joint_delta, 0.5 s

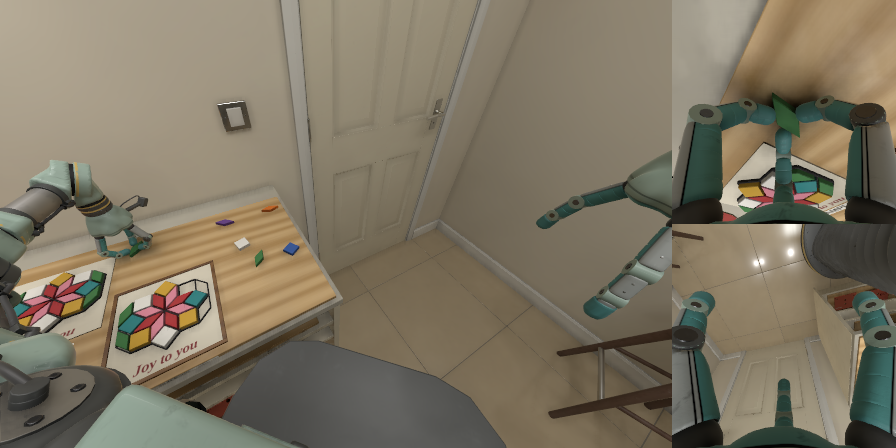R joints 122 53 -85 117 -109 136 109, 361 -254 298, 0 0 -100, 0 100 0, 142, tips 0 -82 147, 71 41 147, -71 41 147. L joints 49 79 -46 57 -132 108 -130, 363 717 17, 0 0 -100, 34 -94 0, 23, tips 0 22 133, 15 -9 132, -16 -10 133. Torso joints 344. Base. Camera 104 24 524, 71 20 -68, 27 -96 0

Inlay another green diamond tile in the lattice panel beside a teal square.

L513512498525490525515485t500499499i499501499m502502499 B500500500
